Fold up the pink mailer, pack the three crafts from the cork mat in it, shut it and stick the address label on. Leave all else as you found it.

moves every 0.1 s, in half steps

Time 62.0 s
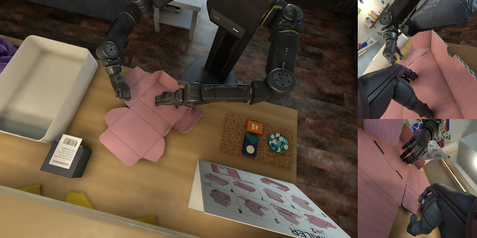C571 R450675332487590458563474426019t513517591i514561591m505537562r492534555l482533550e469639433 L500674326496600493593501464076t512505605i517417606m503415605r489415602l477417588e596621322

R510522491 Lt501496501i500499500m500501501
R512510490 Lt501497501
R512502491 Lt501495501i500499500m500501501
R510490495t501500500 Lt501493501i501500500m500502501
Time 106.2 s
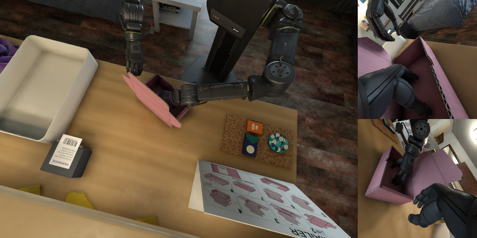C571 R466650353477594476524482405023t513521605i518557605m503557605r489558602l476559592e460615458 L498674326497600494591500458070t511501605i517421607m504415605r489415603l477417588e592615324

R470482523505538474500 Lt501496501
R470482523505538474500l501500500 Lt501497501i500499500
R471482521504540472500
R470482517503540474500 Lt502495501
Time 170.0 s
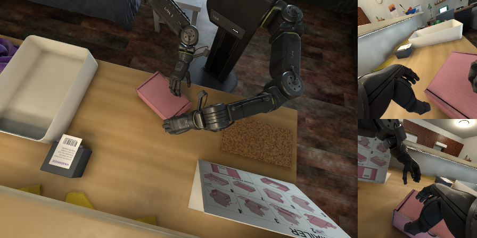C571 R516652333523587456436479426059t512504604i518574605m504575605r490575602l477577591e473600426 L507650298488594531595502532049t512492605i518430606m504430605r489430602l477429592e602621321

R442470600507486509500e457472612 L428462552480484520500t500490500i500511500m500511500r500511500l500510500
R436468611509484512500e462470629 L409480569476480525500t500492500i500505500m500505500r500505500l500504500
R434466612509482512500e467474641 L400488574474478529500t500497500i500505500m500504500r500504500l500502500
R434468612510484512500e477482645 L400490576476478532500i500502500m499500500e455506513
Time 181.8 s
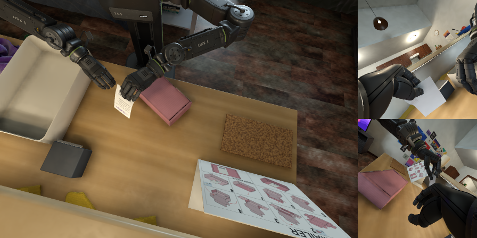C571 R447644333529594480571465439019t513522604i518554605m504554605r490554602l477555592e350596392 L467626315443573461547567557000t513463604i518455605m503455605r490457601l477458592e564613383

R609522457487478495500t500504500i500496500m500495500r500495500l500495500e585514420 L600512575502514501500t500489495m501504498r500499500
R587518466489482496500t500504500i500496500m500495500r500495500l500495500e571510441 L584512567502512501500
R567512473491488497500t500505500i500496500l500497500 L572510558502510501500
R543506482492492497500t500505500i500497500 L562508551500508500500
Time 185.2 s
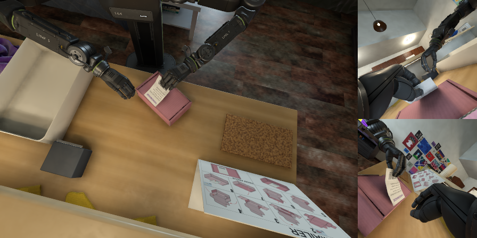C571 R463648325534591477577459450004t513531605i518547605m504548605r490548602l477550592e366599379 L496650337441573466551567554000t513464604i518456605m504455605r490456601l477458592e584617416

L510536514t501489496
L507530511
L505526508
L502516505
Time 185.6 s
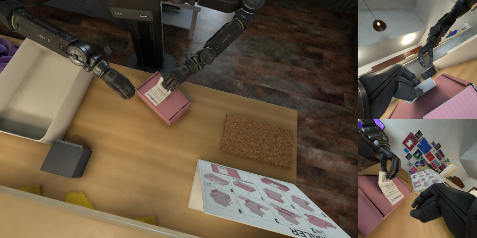C571 R463648325534591477577459450004t513531605i518547605m504548605r490548602l477550592e366599379 L498655339441573466551567554000t513464604i518456605m504455605r490456601l477458592e584620418

L501508503
hold
hold
R523508508
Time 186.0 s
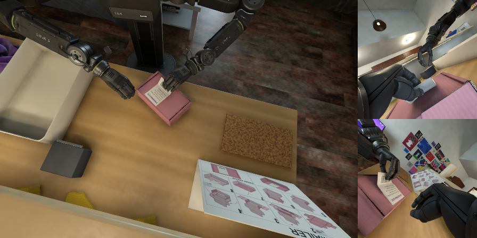C571 R464648325534591477577459450004t513531605i518547605m504548605r490548602l477550592e366599379 L498656339441573466551567554000t513464604i518456605m504455605r490456601l477458592e584621419

R547516511
R569524515
R576524515
R579524518
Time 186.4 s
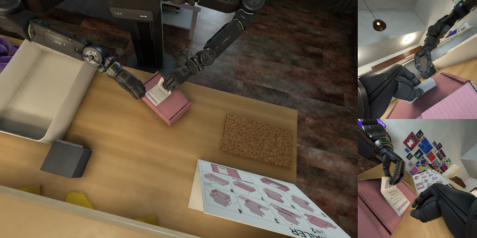C571 R475652327534591478577460450004t513531605i518547605m504548605r490548602l477550592e372605374 L498656339441573466551567554000t513464604i518456605m504455605r490456601l477458592e584621418

R577524517
R567524516
R553526511 Lt501492497i499506497m500503499
R533524510 Lt500497499i500502499m500501500
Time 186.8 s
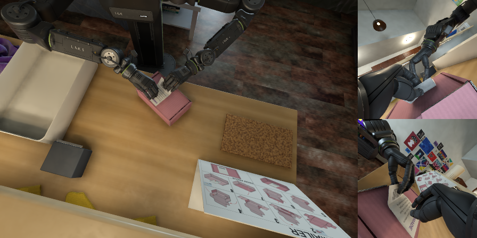C571 R485656329534591478577460450004t513531605i518547605m504548605r490548602l477550592e381613369 L498656339441573466551567554000t513464604i518456605m504455605r490456601l477458592e584621418

R513524505e517518494 L497496503t500501500i500499500m500499500l500499500
Re503508499 L497494503i500499500m500499500r500498500l500498500
Lt500502500i500498500m500498500r500497500l500497500
Rt500496501 L499494502t501503500i500497500m500497500r500496500l500497500
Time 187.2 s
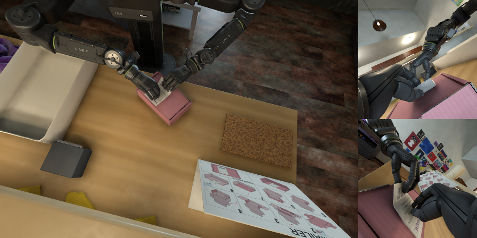C571 R487658330534591477577459450000t513535603i518547605m504548605r490548602l477550592e382615368 L498655339441573466551567554000t512466604i518454605m504453605r490455601l477456592e584621419

L501496503t501508500i500494500m500494500r500494500l500493500
Rt500494501 L509496512t501515500i500489501m500489500r500491501l500486500
Rt499494502 L520498522t501516500m500491500r500490501
R497504501t498492502 L529496532t501515499r500492501l500491500
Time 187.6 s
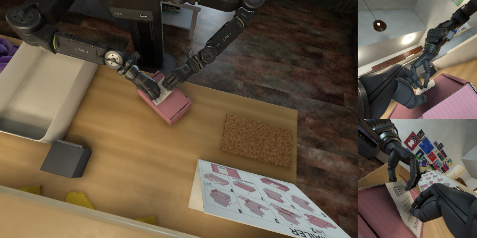C571 R488658330534591477577459450001t515534603i518547605m504548605r490548602l477550592e383615368 L500655341441573466551567554025t513480604i518443605m504443605r490444602l477443592e585621421

Rt497493502 L533496538t500497500i499504500m500504500r500503500l500505500
Rt497492502 L536488541t500493501m500504501r500504500l500505500
L532482535500502500500t500494501i500506500m500505500r500505500l500505500
Rt497491502 L501480503500506500500t500495500i500506500m500505500r500504500l500506500
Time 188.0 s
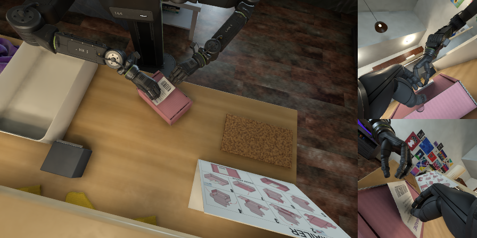C571 R488658330534591477577459451001t514534604i518547605m504548605r490548602l477550592e383615368 L506653347440573466551567553016t513477605i518449606m504447605r490447602l477447592e586623432

Rt497490502 L466486464502510501500t500494500i500506500m500506500r500504500
L440500438502512501500i500506500m500505500r500505500l500506500
Rt497489503 L437516434502512501500t500495500i500506500m500506500r500505500l500506500
L451528452t500495500i500505500m500506500r500505500l500504500
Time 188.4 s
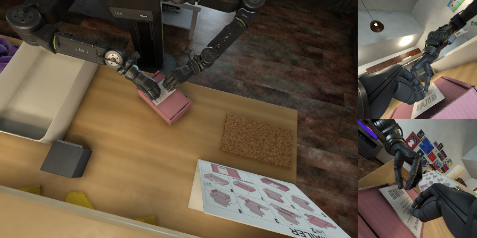C571 R488658330534591477577459450001t514534604i518547605m504548605r490548602l477550592e383615368 L497654338438573471555567551003t513471605i518455606m504454606r490453602l477455592e584620418

Rt496488503 L468534471t500495500m500505500r500505500
R497504501t495487502 L485534488t500495500
Rt495486502 L494530498i500502499
R491504495 L504520508t500495498i500504499m500502499
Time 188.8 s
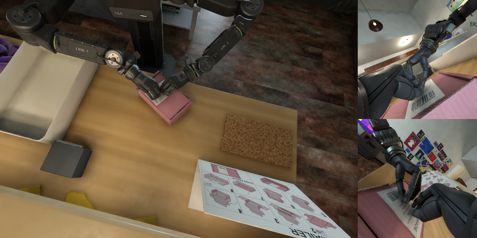C571 R488658330534591477577459451001t513533604i518547605m504548605r490548602l477550592e383615368 L495658336437572471555567550000t514464604i518456606m504458606r490457602l477456592e582621411

R484504490t496486502 L512512515t500492497i499508497m500504498
R480504484 L517508519t501491496i498512496m500505498r500504500l500502500
R478506484t496486502 L521506523t500497499i499509497m500505498l500504500
R480506484 L521506523i499508497r500501499
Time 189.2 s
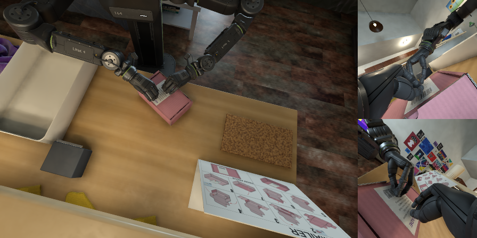C571 R485658328534591477577459451003t514531604i518547605m504548605r490548602l477550592e381614369 L497659339437572471555567550000t512461603i518456606m503456606r489457604l477458592e583622415

R481506482t495487502 L522506521r500504498
R479506482t494487502 L522508521
R481506482 L520508520r500501499
R485506488t493487502 L513508516r501503499
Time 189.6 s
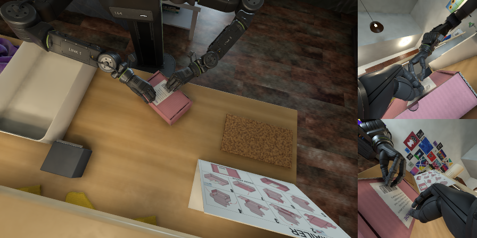C571 R483658326534591477577459451004t514531604i518547605m504548605r490548602l477550592e380612369 L501659342437572471555568550000t511461603i518458605m503457606r489458603l477460592e585622420

R490506492
Rt492487502 L503506503r501502499
hold
hold
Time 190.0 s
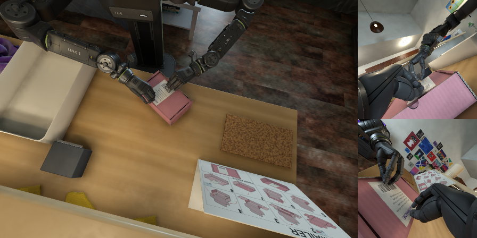C571 R482657325534591477577459451004t513531604i518547605m504548605r490548602l477550592e380612370 L502660343437572471555568549000t511461603i518458605m503456606r490458602l477460592e585622421

R491486501t492483501i500504500m500503500r500504500l500503500 L507484505t502498499m501504498
R480462508t492477500i500509500m500509500r500508500l500509500 L516460508t502504501i500499500m500498499r499495500l498495501
R454440526t494470499i500514500m500512500r500512500l500510500 L542438524t501516501i501487501m500487500r499483501l497483502
R429428549t502484499i500515500m500513500r500515500l499513500 L570428542t501521501i501480501m499478500r500479501l499477500
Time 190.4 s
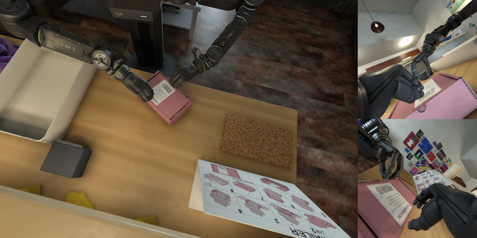C571 R478651327534591477577459450038t506507605i518558605m504558605r490558602l477559592e377608371 L506653344437572471555567550007t512471604i518453606m503450606r489449603l474450594e586622426

R408426564t506500499m500510500r500510500l500510500e411438557 L590426556t501519500i500480500m500482500r501486500l502478499
R402428569t506508500r500506500l500507500 L600428560i499486499m501488500r501491499l502488498
R407434562 L593434553t500505500m501495500r500494499l502494499
R421444554t501504500 L581444547
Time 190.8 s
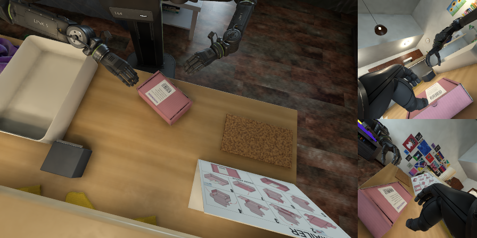C571 R463639338534591477576459450041t512512604i518566605m504565605r490566602l477567592e361599382 L522641353438573471555567550039t513486604i517435606m504435606r490436602l477433592e586623445

R446462536 L553464530
L526482516
L507494505
hold
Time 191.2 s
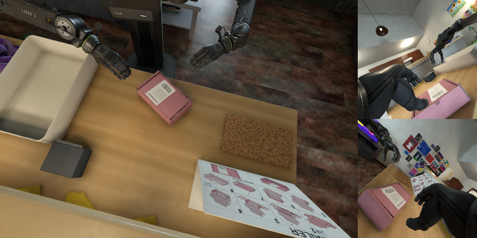C571 R458636341534591477577459450040t512513604i518566605m504565605r490566602l477568592e355595388 L528638356438573471555567550040t513487605i517435606m504434606r490434602l477432592e585623450

R499500504
hold
hold
hold
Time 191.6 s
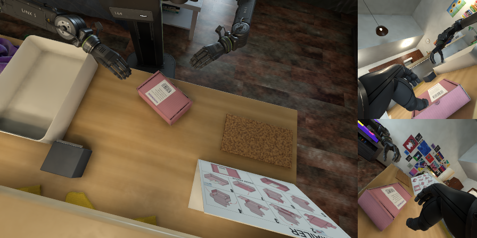C571 R458636341534591477577459450040t512513604i518566605m504565605r490566602l477568592e355595388 L528638356438573471555567550040t513487605i517435606m504434606r490434602l477432592e585623450

hold
hold
hold
hold
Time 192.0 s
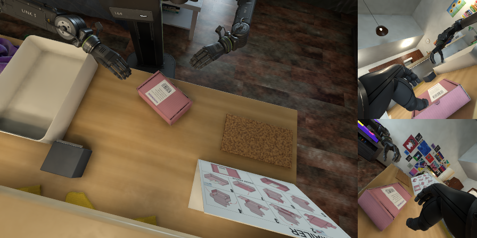C571 R458636341534591477577459450040t512513604i518566605m504565605r490566602l477568592e355595388 L528638356438573471555567550040t513487605i517435606m504434606r490434602l477432592e585623450

hold
hold
hold
hold
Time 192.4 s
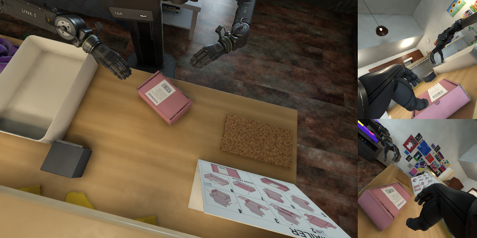C571 R458636341534591477577459450040t512513604i518566605m504565605r490566602l477568592e355595388 L528638356438573471555567550040t513487605i517435606m504434606r490434602l477432592e585623450

done
